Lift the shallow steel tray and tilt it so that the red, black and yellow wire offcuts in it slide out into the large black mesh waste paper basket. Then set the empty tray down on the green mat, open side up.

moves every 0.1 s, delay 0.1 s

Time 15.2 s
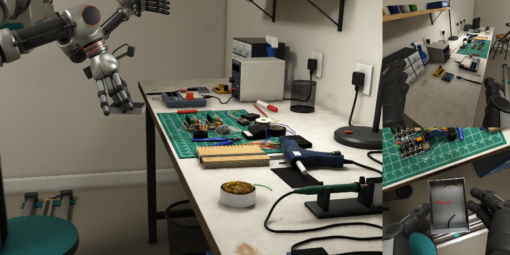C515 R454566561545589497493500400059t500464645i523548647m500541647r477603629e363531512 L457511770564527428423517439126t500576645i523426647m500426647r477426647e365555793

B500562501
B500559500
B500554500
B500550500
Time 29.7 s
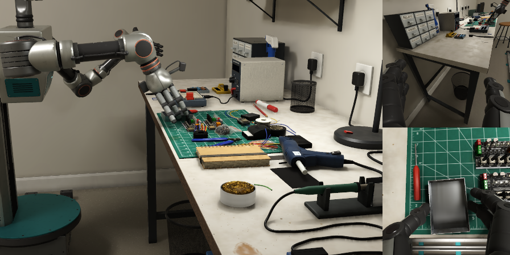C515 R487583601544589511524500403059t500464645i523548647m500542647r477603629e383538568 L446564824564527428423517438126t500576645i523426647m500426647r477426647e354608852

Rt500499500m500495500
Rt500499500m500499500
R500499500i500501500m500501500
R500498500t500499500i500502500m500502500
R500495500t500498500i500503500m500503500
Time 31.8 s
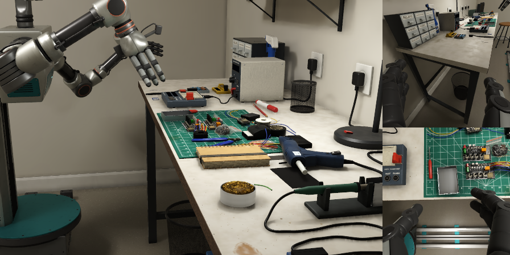C515 R470555598544589511524500403081t500450645i523549647m500549647r477603629e377546566 L446564824564527428423517438126t500576645i523426647m500426647r477426647e354608852

hold
hold
hold
hold
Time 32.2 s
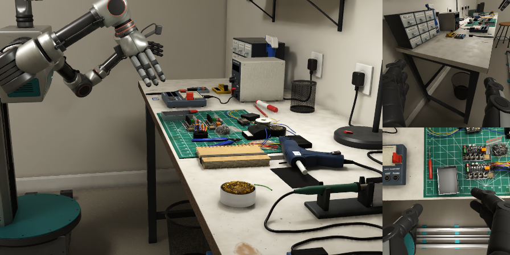C515 R470555598544589511524500403081t500450645i523549647m500549647r477603629e377546566 L446564824564527428423517438126t500576645i523426647m500426647r477426647e354608852

hold
hold
hold
hold
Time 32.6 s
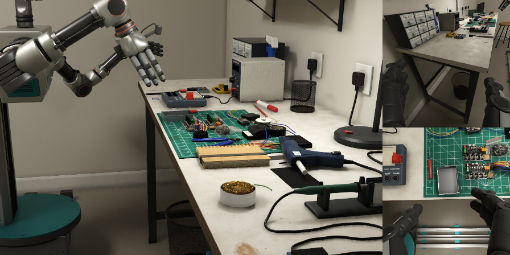C515 R470555598544589511524500403081t500450645i523549647m500549647r477603629e377546566 L446564824564527428423517438126t500576645i523426647m500426647r477426647e354608852

done
